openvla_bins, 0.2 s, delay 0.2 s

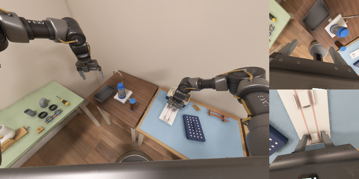R 320 164 776, 0 66 76, -82 -43 38, 50. L -281 -82 609, 0 66 75, 100 -3 2, 110. Base. Camera 714, 0 -66 -75

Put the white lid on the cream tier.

128 125 125 128 128 128 81 128 128 128 128 128 128 255 128 128 128
